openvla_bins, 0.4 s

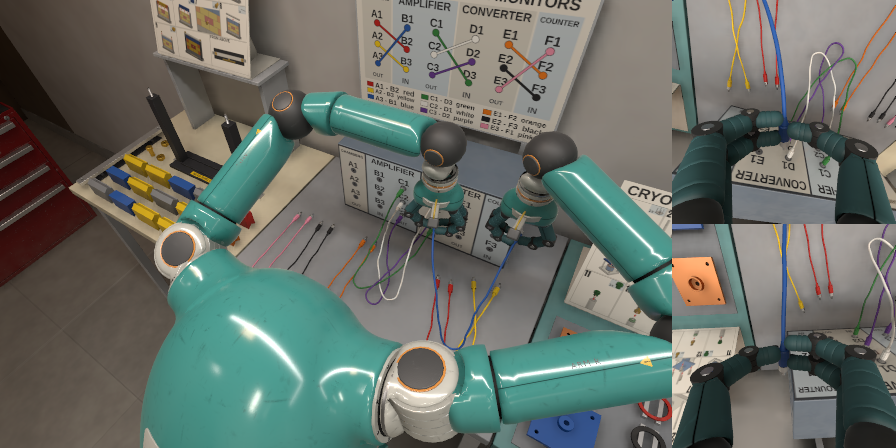R 350 34 787, 14 58 81, -84 -37 41, 3, tips 0 -11 129, 12 9 130, -12 10 131. L 204 8 829, 14 57 81, -94 -18 29, 4, tips 0 12 129, 12 -9 130, -12 -10 131. Base. Camera 868, -10 -67 -74

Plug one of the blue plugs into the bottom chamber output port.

75 96 163 128 128 128 0 128 128 128 128 128 128 128 128 128 76 94 164 128 127 125 0 128 128 128 128 128 128 128 128 128 128 128 128
